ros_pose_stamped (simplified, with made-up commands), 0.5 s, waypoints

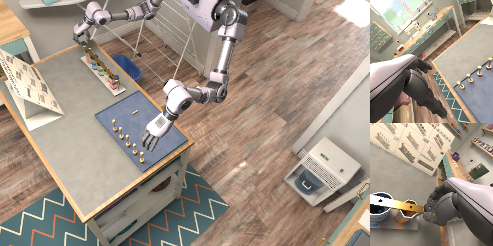R 537 -469 133, 0 0 -100, 97 -26 0, 25, tips 16 27 124, 22 67 126, 5 68 126, -12 43 56, -28 40 51. L 592 425 293, 0 0 -100, -100 0 0, 96, tips 15 12 123, 26 -105 124, 5 -106 125, -16 -106 122, -40 -102 103. Base. Camera 930 944 1292, -40 -42 -82, -80 59 9
right_pose: {position: {x: 0.5371, y: -0.4688, z: 0.1327}, orientation: {x: 0.794, y: 0.608, z: 0.001, w: 0.002}}
right_gripper: {position: 0.0251}
right_thumb: {thumb_x: 0.0162, thumb_y: 0.0272, thumb_z: 0.1244}
right_index: {index_x: 0.0222, index_y: 0.0668, index_z: 0.1258}
right_middle: {middle_x: 0.0050, middle_y: 0.0679, middle_z: 0.1259}
right_ring: {ring_x: -0.0118, ring_y: 0.0428, ring_z: 0.0560}
right_little: {little_x: -0.0277, little_y: 0.0400, little_z: 0.0509}
left_pose: {position: {x: 0.5924, y: 0.4254, z: 0.2927}, orientation: {x: -0.707, y: 0.707, z: 0.000, w: 0.000}}
left_gripper: {position: 0.0960}
left_thumb: {thumb_x: 0.0150, thumb_y: 0.0120, thumb_z: 0.1231}
left_index: {index_x: 0.0259, index_y: -0.1054, index_z: 0.1244}
left_middle: {middle_x: 0.0050, middle_y: -0.1062, middle_z: 0.1253}
left_ring: {ring_x: -0.0161, ring_y: -0.1063, ring_z: 0.1217}
left_little: {little_x: -0.0397, little_y: -0.1020, little_z: 0.1032}
base: {forward: 0.0000, left: 0.0000, turn_left: 0.000}

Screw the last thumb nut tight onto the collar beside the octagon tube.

right_pose: {position: {x: 0.5363, y: -0.4703, z: 0.1325}, orientation: {x: 0.654, y: 0.757, z: -0.001, w: -0.001}}
right_gripper: {position: 0.0386}
right_thumb: {thumb_x: 0.0150, thumb_y: 0.0198, thumb_z: 0.1245}
right_index: {index_x: 0.0233, index_y: 0.0738, index_z: 0.1250}
right_middle: {middle_x: 0.0050, middle_y: 0.0731, middle_z: 0.1259}
right_ring: {ring_x: -0.0118, ring_y: 0.0408, ring_z: 0.0620}
right_little: {little_x: -0.0267, little_y: 0.0380, little_z: 0.0559}
left_pose: {position: {x: 0.5923, y: 0.4251, z: 0.2925}, orientation: {x: -0.707, y: 0.707, z: 0.000, w: 0.000}}
base: {forward: 0.0000, left: 0.0002, turn_left: 0.000}
